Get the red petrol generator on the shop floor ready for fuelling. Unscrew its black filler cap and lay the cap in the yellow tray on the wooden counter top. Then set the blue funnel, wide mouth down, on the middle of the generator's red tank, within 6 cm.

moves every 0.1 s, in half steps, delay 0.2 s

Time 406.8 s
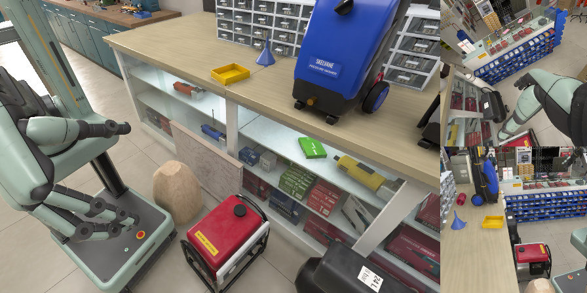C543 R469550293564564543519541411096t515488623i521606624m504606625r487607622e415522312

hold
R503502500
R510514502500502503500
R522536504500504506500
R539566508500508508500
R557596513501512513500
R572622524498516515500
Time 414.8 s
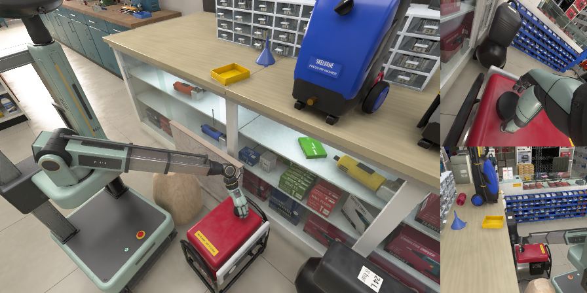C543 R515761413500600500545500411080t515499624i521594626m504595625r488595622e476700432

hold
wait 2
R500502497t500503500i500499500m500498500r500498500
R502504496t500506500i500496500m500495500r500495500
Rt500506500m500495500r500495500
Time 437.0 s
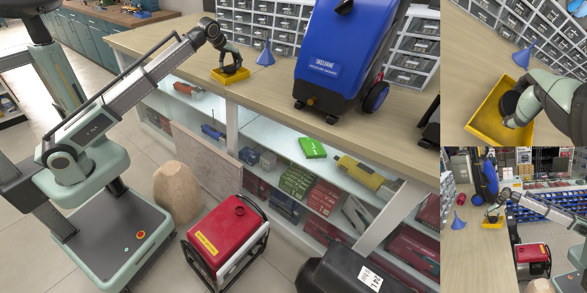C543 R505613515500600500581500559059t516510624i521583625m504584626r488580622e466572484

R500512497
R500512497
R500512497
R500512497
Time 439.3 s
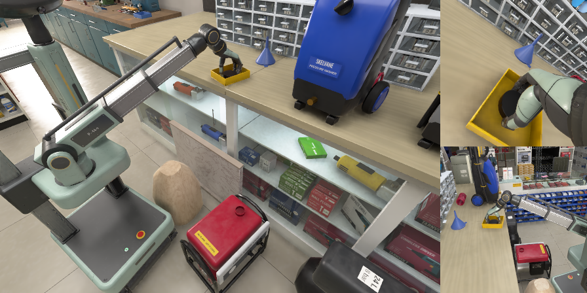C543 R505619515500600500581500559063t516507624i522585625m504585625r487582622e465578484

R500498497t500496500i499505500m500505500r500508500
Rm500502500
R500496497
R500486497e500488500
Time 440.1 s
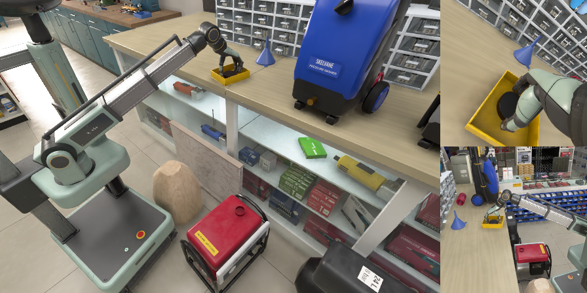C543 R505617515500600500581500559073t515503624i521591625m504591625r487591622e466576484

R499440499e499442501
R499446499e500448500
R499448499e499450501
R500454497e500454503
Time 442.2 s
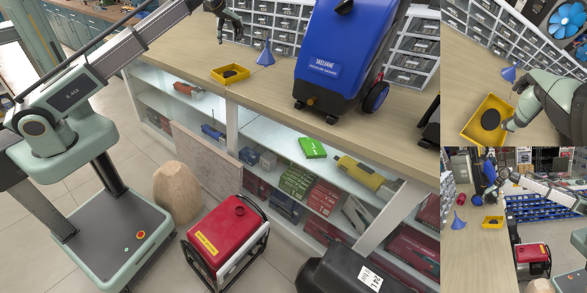C543 R505579515500600500581500559073t515503624i521591625m504591625r487591622e465538484

R517494507519524491500
R521498508523530490500
R525502510525532489500i500499500
R529502511528534489500
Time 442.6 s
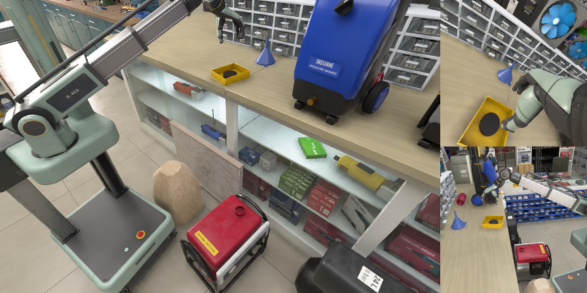C543 R507578516503600506585494552073t515503624i521591625m504591625r487591622e464539483

R530504513529534490500
R532504514530534492500
R532506514530534495500
R536506516530534495500
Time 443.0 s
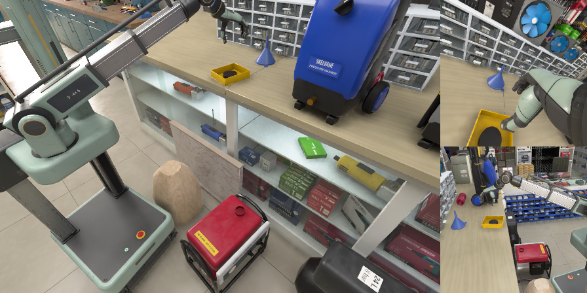C543 R512578519512597520593482532072t515503624i521590625m504591625r487591622e462544484

R536504516531534496500
R539504519533532498500
R539506519533532498500
R541506519534530499500
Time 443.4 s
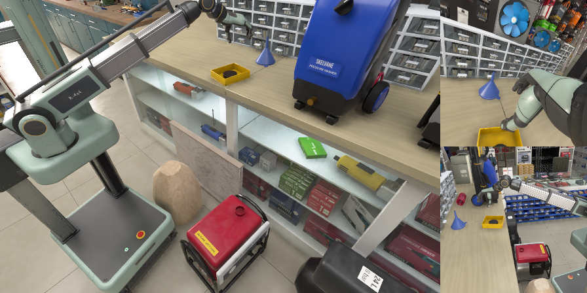C543 R518580523520592534597476509072t515503624i521590625m504591625r487591622e462549487

R543506521535530500500
R546506521535528500500
R548506524537528502500
R550504525535528503500
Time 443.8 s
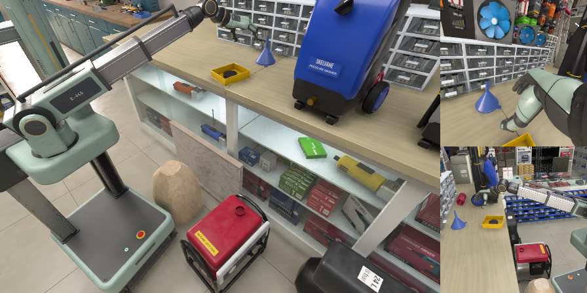C543 R525581527528584547596476487072t515503624i521590625m504591625r487591622e465554490

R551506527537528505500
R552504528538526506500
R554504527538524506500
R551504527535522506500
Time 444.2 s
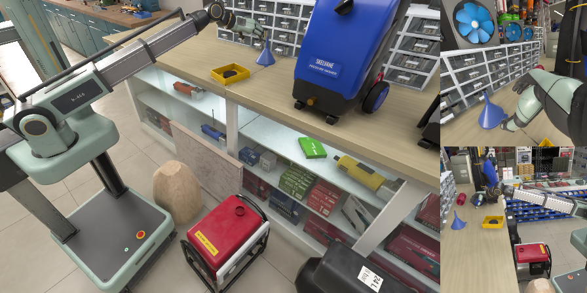C543 R533581532534575557593481469072t515503624i521590625m504591625r487591622e470558496

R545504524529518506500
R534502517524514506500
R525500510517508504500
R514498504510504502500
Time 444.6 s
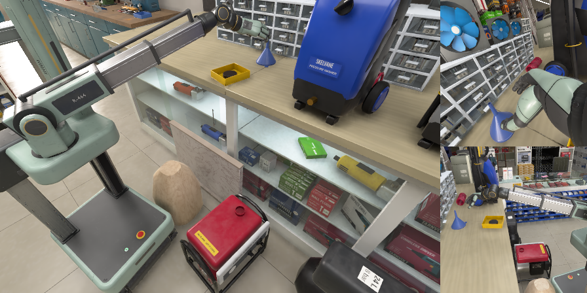C543 R543582538541562567588495452072t515503624i521590625m504591625r487591622e477561501

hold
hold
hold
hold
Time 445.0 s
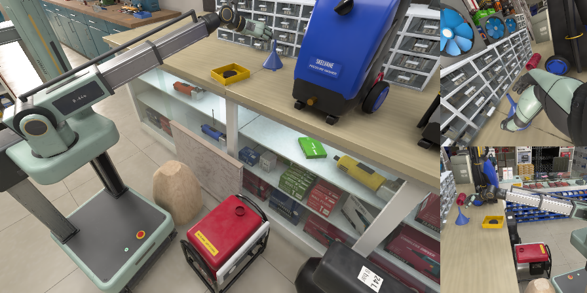C543 R546582540542557570586500449072t515503624i521590625m504591625r487591622e480562502

R508498485t500503500i500498500m500498500r500498500
R520498471499500501500t500507500i500495500m500495500r500495500
R536502454497500503500t499509500i500492500m500492500r500492500
R551508443494500503500t499511500i500490500m500490500r500490500
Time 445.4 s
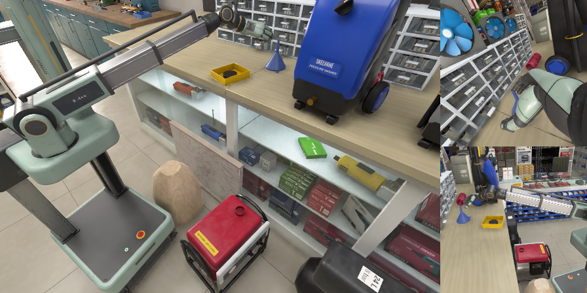C543 R546582539542557570586500449071t516504624i521590625m504590625r487591622e480562502

R562520450494500503500t500511500i500489500m500489500r500489500
R571534466494500503500t500505500i500497500m500493500r500494500
R567546499t500503500i500498500m500499500r500494500
R558554523497500503500t500498500i500499500m500499500r500499500
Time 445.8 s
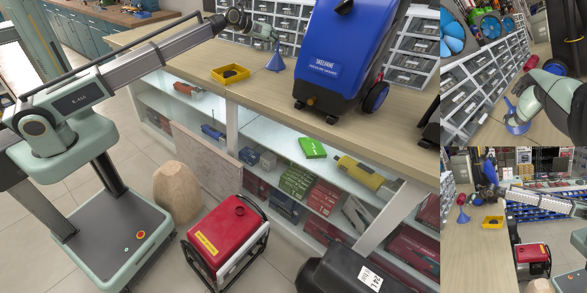C543 R554584531541560569586500449048t515516624i521578625m504579626r487579622e487562496

R543548536t500502500i500495500m500496500r500497500
R532538536i500498500m500498500
R521528529t501510499i500495499m500497499
R514518522t500501500i500498500m500499500
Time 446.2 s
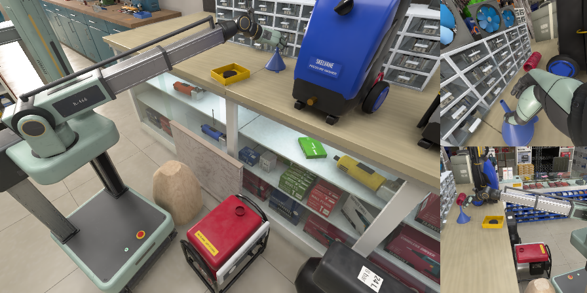C543 R564593533540562568586500449043t515518624i521575625m504575626r487575622e498568499

R508512512t500502500i500498500m500498500
Rt499498500i500501500m500499500
Rt500499500
hold
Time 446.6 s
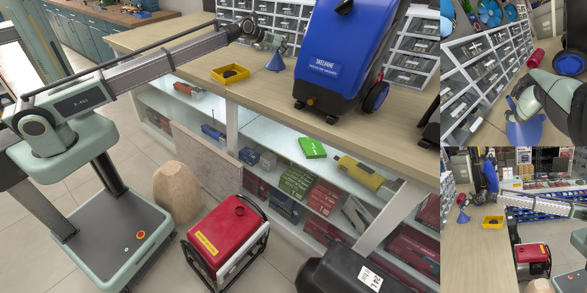C543 R568597538540562568586500449035t515522624i521572625m504572625r487573622e501572503

Rm500501500
hold
Rt500502500i500498500m500497500r500496500
Rt500504500i500497500m500495500r500495500
Ri500497500r500495500
Rt500503500i500496500m500495500r500495500
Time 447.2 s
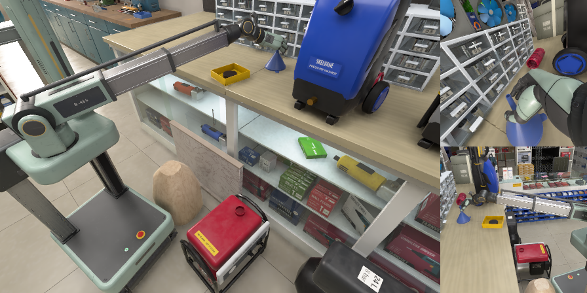C543 R568597538540562568586500449034t515523624i521571625m504571625r487571622e501572503

Rt500503500m500495500r500495500
Rt500503500i500497500m500495500r500494500
Rt500503500i500497500m500495500r500494500
Rt500503500i500497500m500495500r500494500
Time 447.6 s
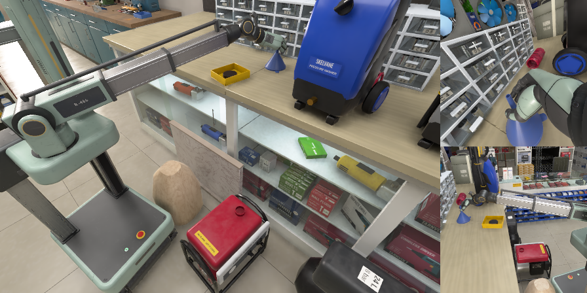C543 R568597538540562568586500449025t515526624i521568625m504565625r487565622e501572503

Rt500503500i501497500m500495500r500494500
Rt499504500i501497500m500495500r500494500
Ri500497500m500499500r500494500
Rt500499500i500496500r500495500
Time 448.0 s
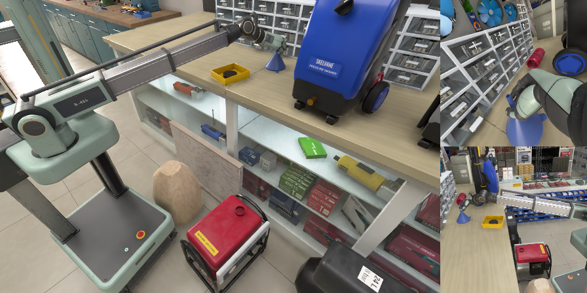C543 R568597538540562568586500449017t516530624i521564625m504559625r487558622e501572503

Rm500501499
Rt500499500i500496501
Ri500496500
Ri500495500
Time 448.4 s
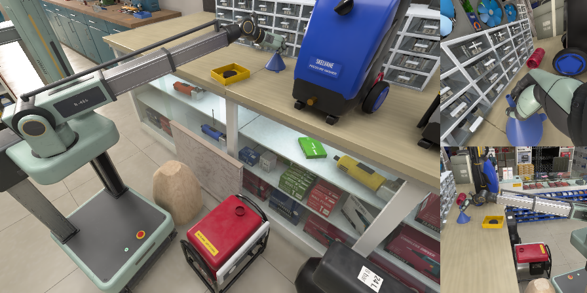C543 R568597538540562568586500449015t515529624i521559625m504559625r487551622e501572503

Ri500494500
Ri500495500
Rt500506499i500498499r500501500
Rt500510498i499498498m500499500
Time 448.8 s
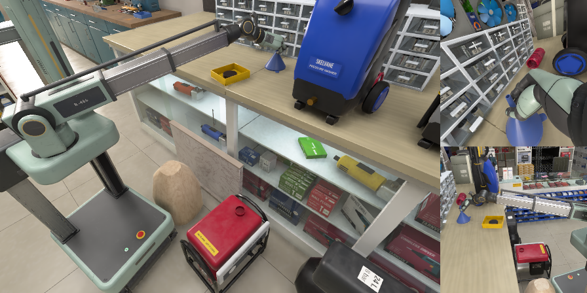C543 R568597538540562568586500449013t515529625i521555626m504559625r487551622e501572503

Rt500508499i499499499
Ri499496499m500498500
Rt501506499i500494498m500497499
Rt501507498m500496499
Rt501508498
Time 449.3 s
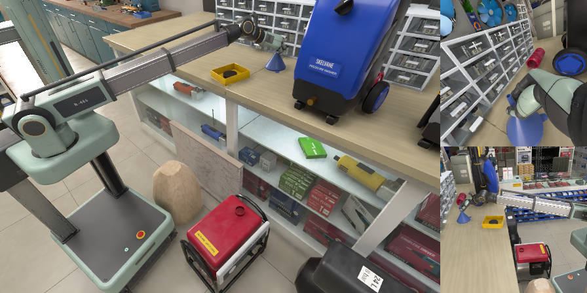C543 R568597538540562568586500449010t515532625i521555626m504559625r487552622e501572503

Rt501509497
R500496497
R497484497
R492468491
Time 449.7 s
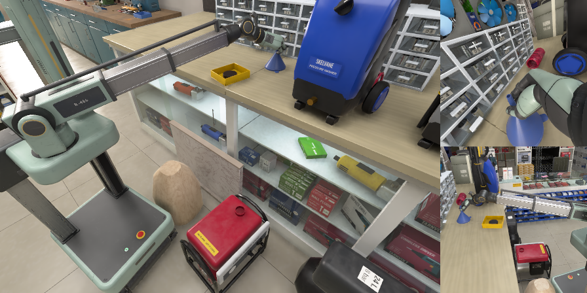C543 R568597538540562568586500449009t515532624i521554625m504558625r487552622e501572503

R474450480
R455438465500502500500
R431436447500504500500m500496498
R412442432500506500500
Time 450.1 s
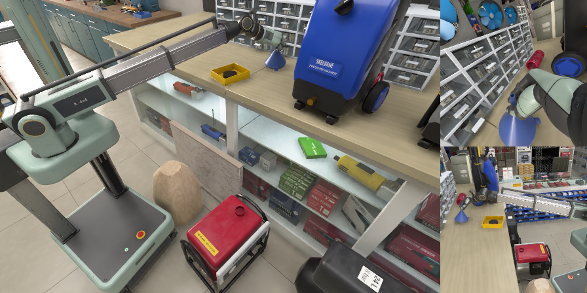C543 R565592537540562568586500449008t515533624i521554625m504559626r487552622e500569502

R401452420500508500500
R396460414499510501500t500508498
R396468411499510501500t500509498i499495498
R394474409499512501500t500510498i499494498m501496498
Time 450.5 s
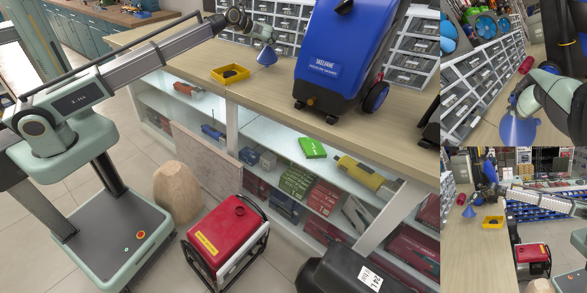C543 R553584527542562566584500446008t515533624i521554625m504558625r487552622e486561494

R397480407499512501500m501495498
R397482407497514503500
R400488404497516503500i500495498
R401490401498518504500
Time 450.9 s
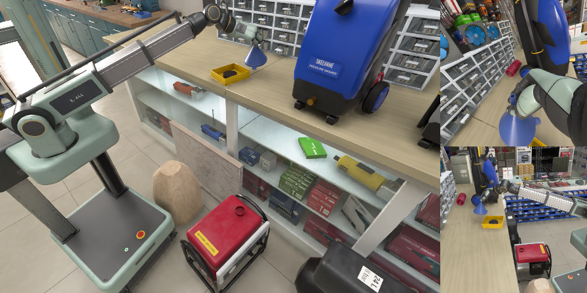C543 R535579512546563563581500441008t515533624i521553625m504559625r487552622e467557482

R403494399498518504500
R405498397498520504500
R408504394497522503500
R411510395497524503500
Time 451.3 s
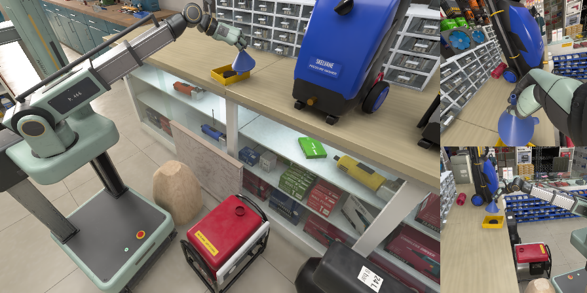C543 R519578495551564557574501433007t515533624i521553625m504559625r487552622e450556471

R415516391497526505500
R422522390497528505500
R428532387497530505500t500509497i499497499m500494497
R435540386497532505500t500509497i500497500m500492497r500498500
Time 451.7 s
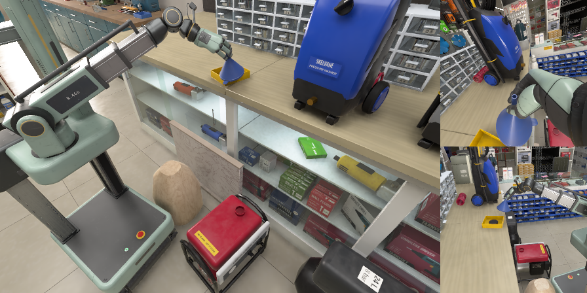C543 R502580475557566548563501423006t515534624i521551624m504559625r487552622e434557460

R444552387498536507500
R455562387498538507500
R466572391498540507500
R476580392497542505500t499509497m500491496r500499500
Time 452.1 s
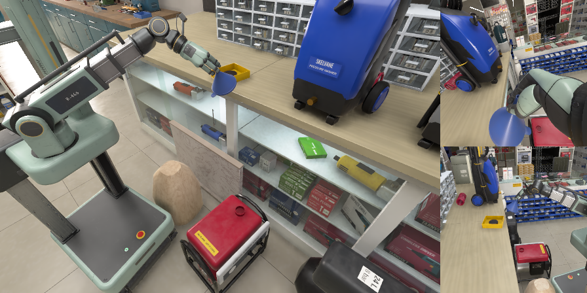C543 R492586458563569537550502413003t516536624i521550625m504558625r487550622e424563451

R486584397497542505500
R493590399497544505500
R498592402497544503500
R502596404497544503500
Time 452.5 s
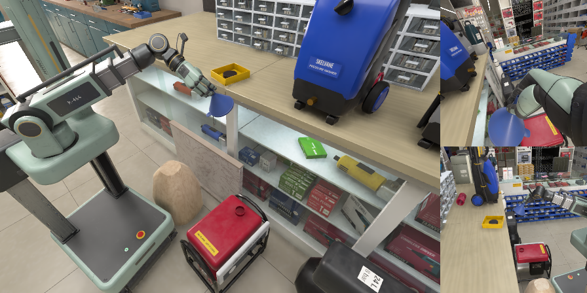C543 R487601437568571519525502403002t516536624i521549625m503557625r487549622e421573444

R506596405497544500500t497509498
R511596404497546500500
R512594406499548499500
R512594403499548499500
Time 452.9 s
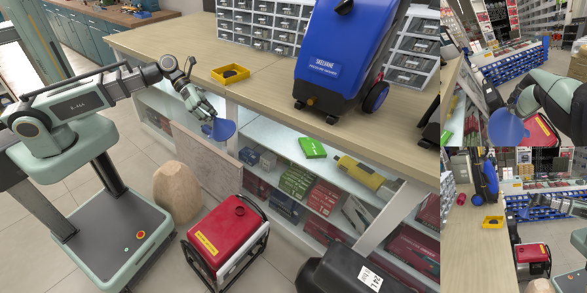C543 R488618420570572500499501400002t516536624i521549625m503557625r487549622e426586440

R509594406500546497500
R506598408499544499500
R503608425499536499500
R502620445500526500500
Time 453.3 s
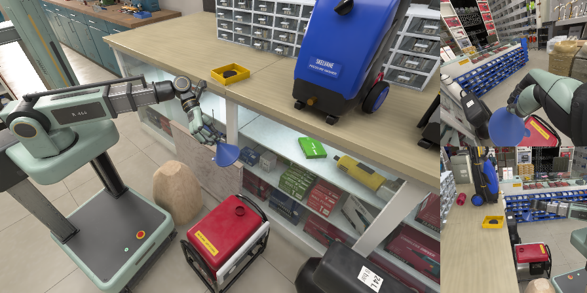C543 R490634403568571481472500404002t516536624i521549625m503557625r487549622e436599435

R499630466500516500500
R498634480500510500500
R498636489
R499634493501504501500t496509497i499500500
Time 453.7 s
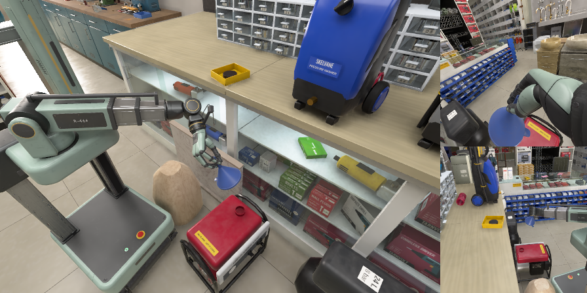C543 R490652394565570471459500409002t516536624i521549625m503557625r487549622e442616430

R499624496
R500608497
R499582499
R499558499
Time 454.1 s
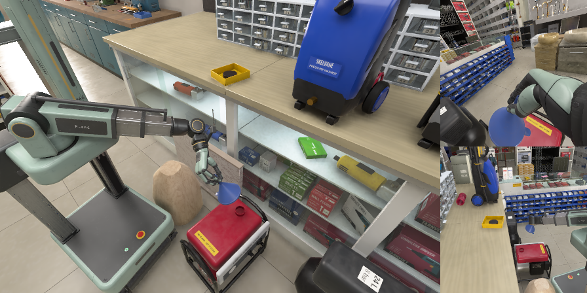C543 R490677393564570469456500410003t515536624i520550625m503558626r487549622e444635430

R499532499
hold
hold
hold
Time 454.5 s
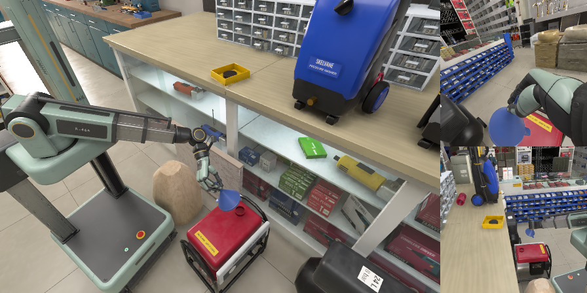C543 R490687393564570469456500410003t515536624i520550625m503558626r487549622e445645430

hold
R500502500
R500510500e501510501
R500522500e501522501
R500534497e500536500
R500546497e500548500
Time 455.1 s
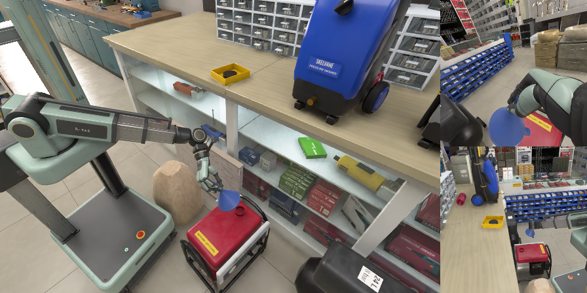C543 R490688393564570469456500410003t515536624i520550625m503558626r487549622e445646430

R500556497e500558500
R499568499e500568500
R500570500t496509496e500570500
R500564500e500566500
